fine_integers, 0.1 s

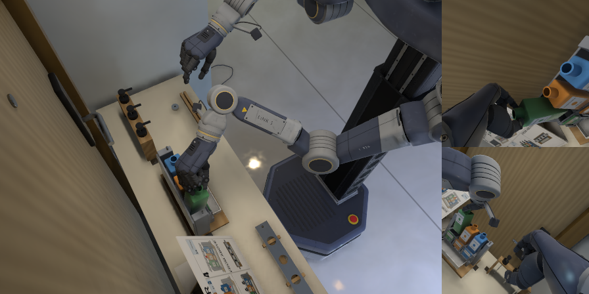R 458 -270 302, 41 11 -90, 87 24 43, 26, tips 15 18 124, 16 75 125, 6 43 74, -10 40 66, -21 39 60. L 594 3 230, 8 54 -83, -99 -4 -12, 9, tips 15 -29 124, 15 -62 125, 7 -45 62, -10 -43 56, -22 -42 51. Base. Camera 707 345 1058, -23 -44 -87, -87 49 -1
45838,-27022,30160,17209,22447,5014,2626,1516,1815,12444,1560,7542,12540,640,4338,7434,-1002,4045,6586,-2100,3932,5968,59433,336,23000,-19232,17845,4415,917,1529,-2945,12402,1535,-6240,12497,650,-4484,6237,-992,-4253,5604,-2173,-4177,5121,0,0,0

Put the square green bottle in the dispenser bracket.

45839,-27032,30157,17213,22448,5015,2601,1527,1791,12445,1563,7548,12538,640,4340,7445,-1009,4055,6561,-2149,3932,5899,59251,306,22500,-19758,17459,4419,0,1717,-4755,11836,1842,-4626,11924,648,-4488,6231,-1006,-4241,5613,-2117,-4132,5154,6,-2,1
